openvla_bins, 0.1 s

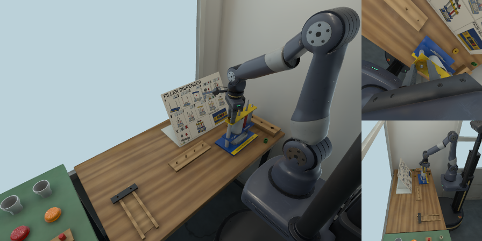R 240 -12 938, 4 79 62, -12 -61 78, 29. Base. Camera 778, -3 -79 -62

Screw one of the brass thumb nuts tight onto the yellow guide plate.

128 128 128 129 161 153 53 128 128 128
